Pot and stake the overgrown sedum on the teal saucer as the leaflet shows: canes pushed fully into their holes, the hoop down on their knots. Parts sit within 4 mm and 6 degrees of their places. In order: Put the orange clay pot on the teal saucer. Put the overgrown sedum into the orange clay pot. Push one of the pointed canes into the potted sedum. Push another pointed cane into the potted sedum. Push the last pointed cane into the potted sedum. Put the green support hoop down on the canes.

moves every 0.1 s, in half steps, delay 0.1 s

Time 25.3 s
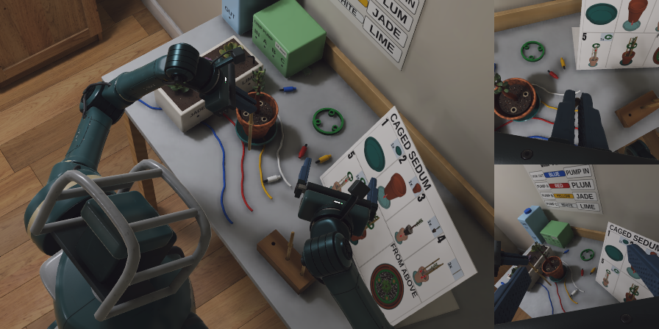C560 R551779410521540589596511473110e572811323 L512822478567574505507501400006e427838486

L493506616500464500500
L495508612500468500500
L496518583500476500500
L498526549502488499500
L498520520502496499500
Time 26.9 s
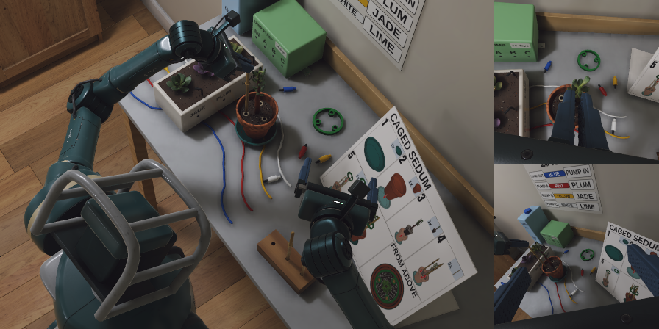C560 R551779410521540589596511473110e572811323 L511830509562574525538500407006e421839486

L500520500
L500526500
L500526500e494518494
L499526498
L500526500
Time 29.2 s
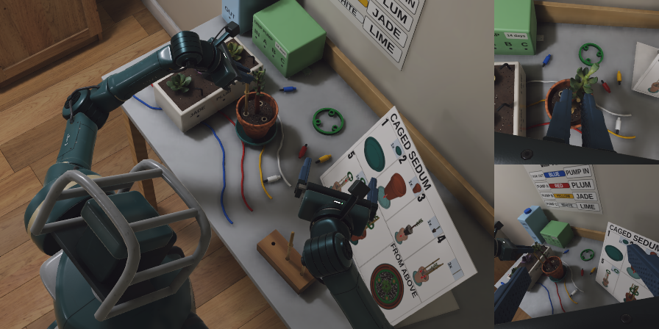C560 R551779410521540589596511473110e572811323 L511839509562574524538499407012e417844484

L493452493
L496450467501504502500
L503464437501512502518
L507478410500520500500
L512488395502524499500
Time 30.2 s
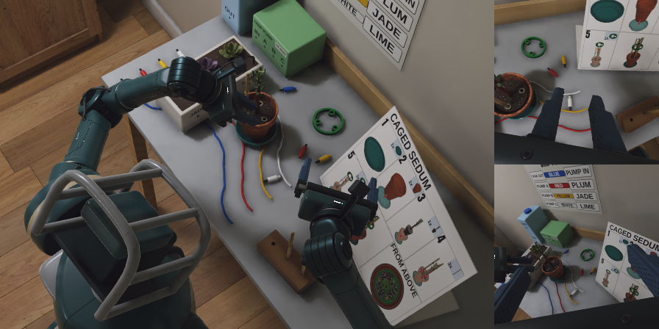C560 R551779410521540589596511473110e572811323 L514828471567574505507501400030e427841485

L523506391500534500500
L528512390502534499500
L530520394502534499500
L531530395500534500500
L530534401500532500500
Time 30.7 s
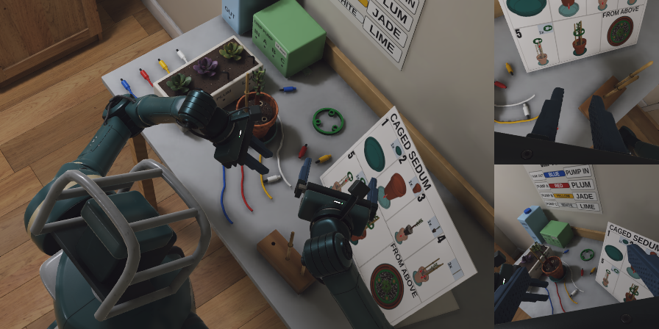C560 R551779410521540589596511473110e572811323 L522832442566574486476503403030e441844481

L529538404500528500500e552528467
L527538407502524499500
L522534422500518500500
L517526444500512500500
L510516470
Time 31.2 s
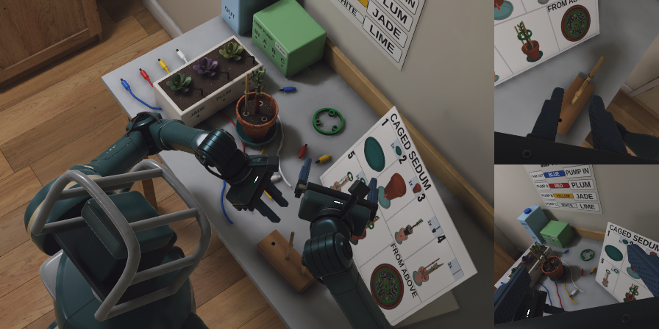C560 R551779410521540589596511473110e573811323 L529841419561575473456503410030e453850474

L504506491500502500500
hold
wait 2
L510512494
L520526487502502499500
L525534484
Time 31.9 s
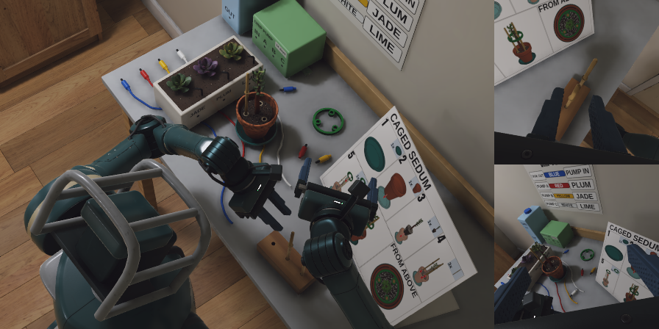C560 R551779410521540589596511473110e573811323 L530843416560574472454503411030e455851472

L523534488
L518530491
L513522494
L507512496
hold
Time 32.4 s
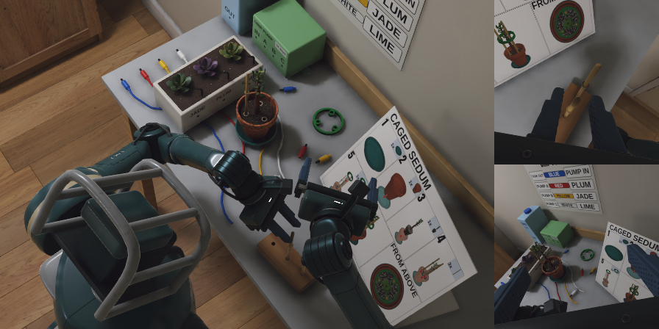C560 R551779410521540589596511473110e573811323 L536851413560575472453504412030e456855469

hold
L500500500500500500470
hold
hold
hold
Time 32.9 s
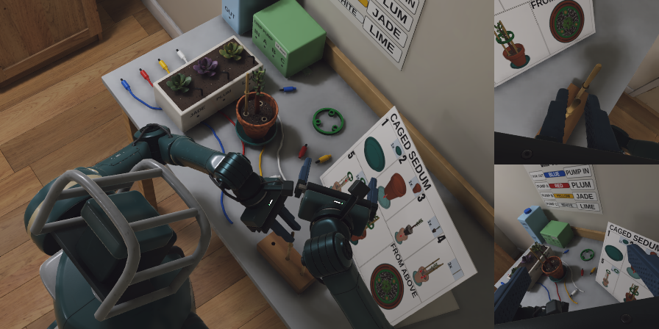C560 R551779410521540589596511473110e573811323 L536852413560575472453504412016e457855469

hold
hold
hold
hold
L500472500
L499446503500498500500
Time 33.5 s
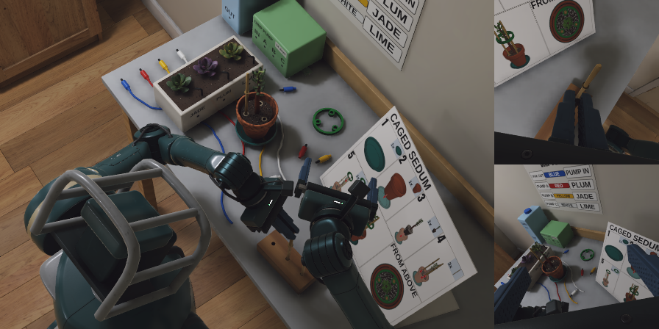C560 R551779410521540589596511473110e573811323 L536851413560575472453504412006e457855469

L498434520500494500500
L496440545500490500500
L494452580500484500500
L491464602500476500500
L489470611499470498500e457488529
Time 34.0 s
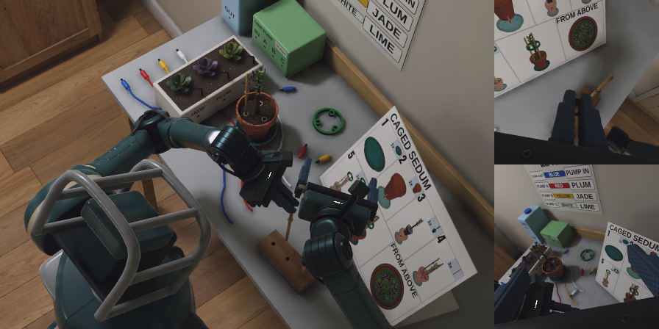C560 R551779410521540589596511473110e573811323 L535836425563574477462504408006e458846473

L488472612499468498500e459486526
L489472613500466500500e461484525
L490468615500464500500
L489470613497464499500
L484470614497464499500
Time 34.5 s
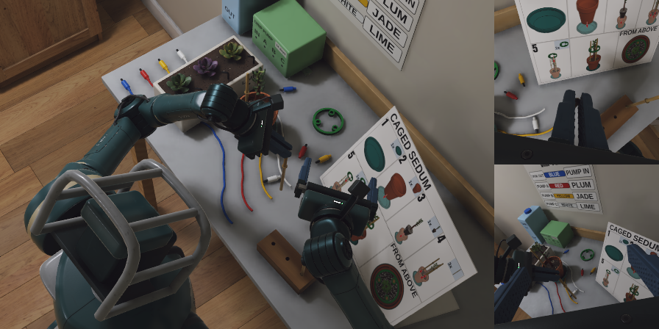C560 R551779410521540589596511473110e572811323 L532828455567574496491503400006e447842480

L481478612499464498500
L477486614499464498500
L477492614499466498500
L477494614500468500500
L479494613500472500500
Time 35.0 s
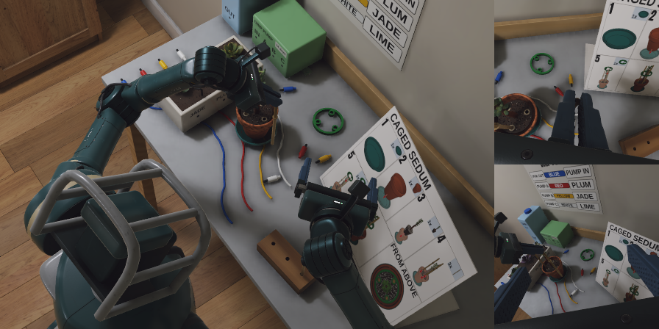C560 R551779410521540589596511473110e572811323 L526824484566573515522501402006e438837484

L480498607500476500500
L484510579500482500500e487504501
L491520546502490499500e487514499
L497518518
L499506506500498500500
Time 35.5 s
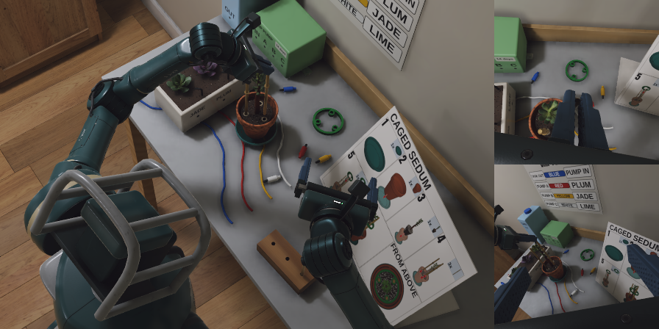C560 R551779410521540589596511473110e572811323 L522826505563573526537500407006e432837485

hold
hold
hold
L500504500
L502510499
L502512499
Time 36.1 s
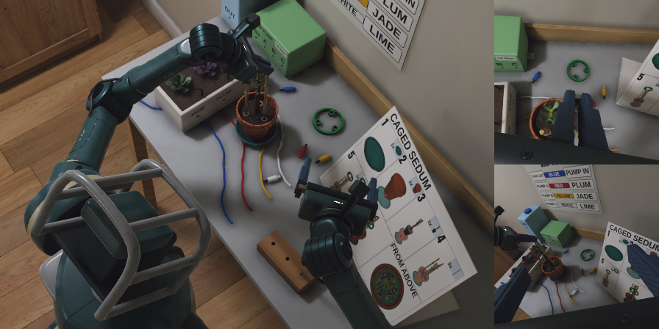C560 R551779410521540589596511473110e572811323 L522827505563573526538500408006e432837485

L502512499
L500512500
L500512500498500501500
L500512500
L502514499
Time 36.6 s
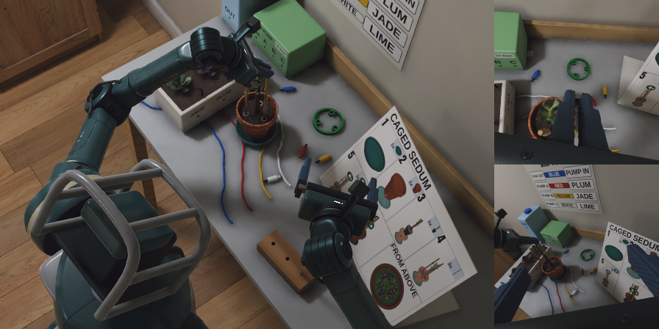C560 R551779410521540589596511473110e572811323 L522830505563574526538500408006e431839485

L500514500
L500510500
hold
hold
hold
L500510500
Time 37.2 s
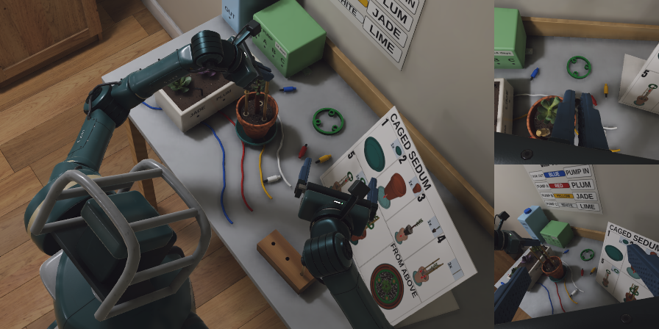C560 R551779410521540589596511473110e572811323 L522832505563574526538500408006e430840485

L501520502
L499528503
L499526503
L500520500
L500516500
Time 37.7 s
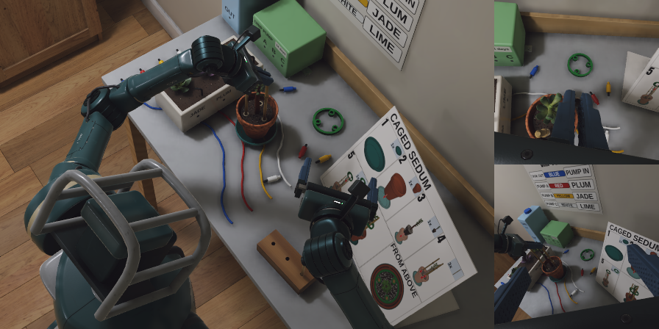C560 R551779410521540589596511473110e573811323 L522838505563574526538500408006e428843484

L500514500
L500518500500500500500
hold
L499518503
hold
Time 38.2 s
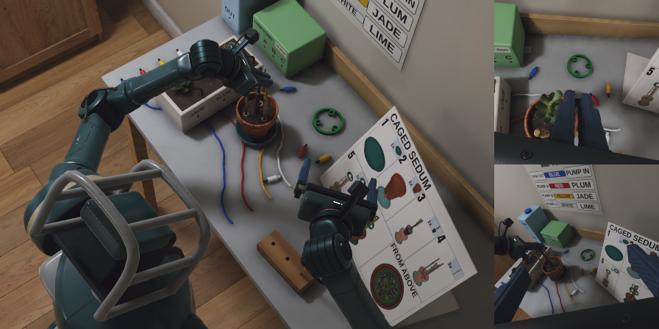C560 R551779410521540589596511473110e573811323 L522838505564572526538500408006e427844484

hold
L501510502
L501504502
L503502501
L502502499498500501510
L502502499498500501506
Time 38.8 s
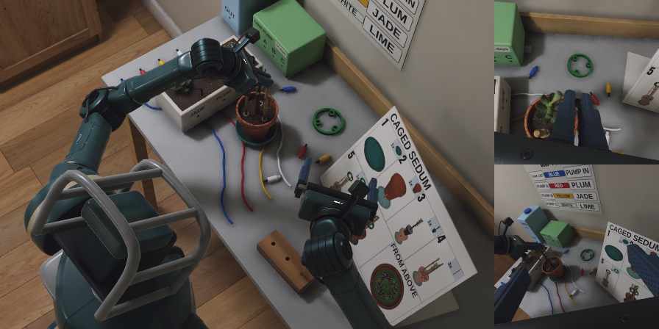C560 R551779410521540589596511473110e573811323 L523838505563573526538500408006e427843484

hold
hold
hold
hold
L494474499
L493450493500502500500
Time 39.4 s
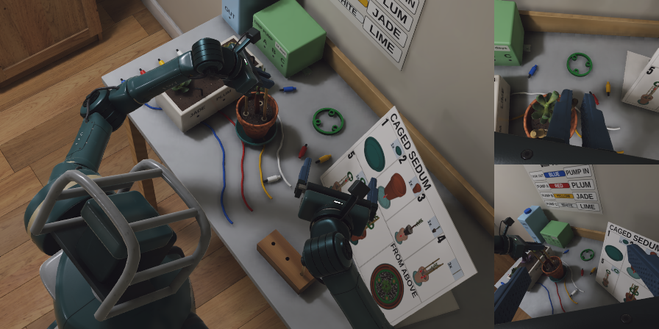C560 R551779410521540589596511473110e572811323 L523839505563573525538499408012e428843484

L498448463502508499500
L507466432500514500518
L512482407500520500500
L517492392500526500500
L518498387503530501500
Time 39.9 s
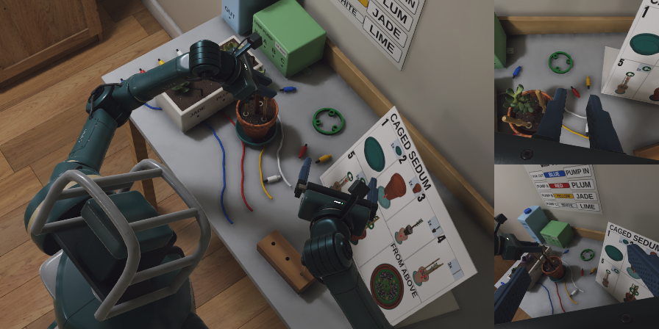C560 R551779410521540589596511473110e572811323 L523829490566573518527500404029e431840485

L518500387503532501500e536512489
L517502385500536500500e541514486
L517506385500538500500
L516510386500538500500
L513516385500538500500
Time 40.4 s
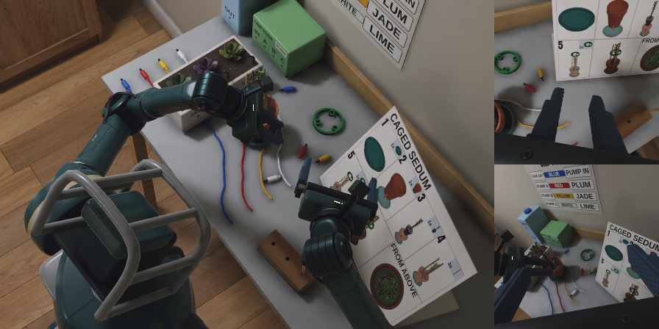C560 R551779410521540589596511473110e572811323 L528829460568573499496502400030e440842482

L512526388500538500500
L513534390502536499500
L516534391500536500500
L519530391500534500500
L523526393500530500500
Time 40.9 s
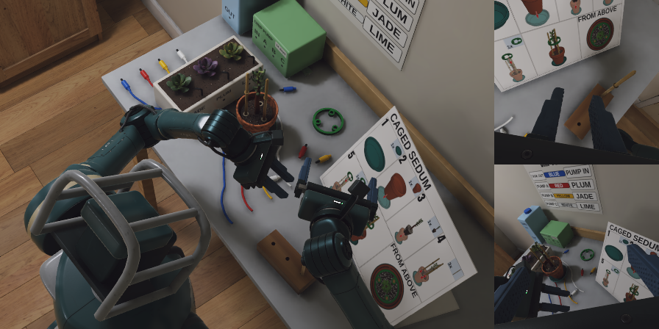C560 R551779410521540589596511473110e572811323 L532837430564573477464503407030e450847476

L522522396500528500500e554514461
L519518414500522500500e546512464
L514516437500514500500e534510471
L508510464
hold
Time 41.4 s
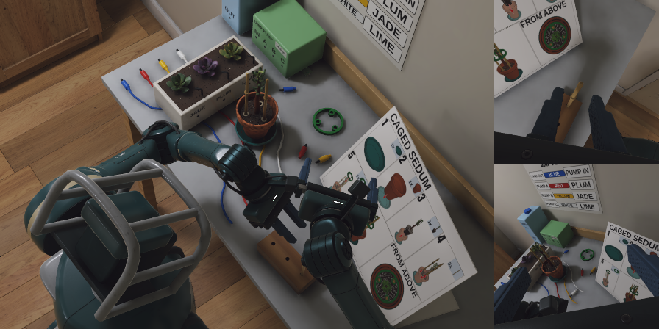C560 R551779410521540589596511473110e572811323 L537842408559574466447503415030e462850468

hold
hold
hold
L510514494
L520528487502500499500
